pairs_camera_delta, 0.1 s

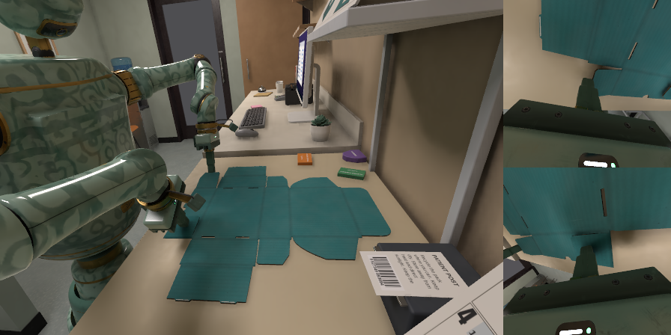R -163 128 581, 14 58 81, -5 82 -57, 0. L -133 5 813, 7 97 23, -13 24 -96, 0. Base. Camera 364, -9 -90 -42

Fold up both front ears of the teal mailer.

R: position x=+1 y=+4 z=+5 rotation rx=+0.4 ry=-0.2 rz=+0.1 | L: position x=-4 y=-4 z=-28 rotation rx=-10.9 ry=+0.3 rz=+1.6 | base forward=+0 left=+0 turn_left=+0.0
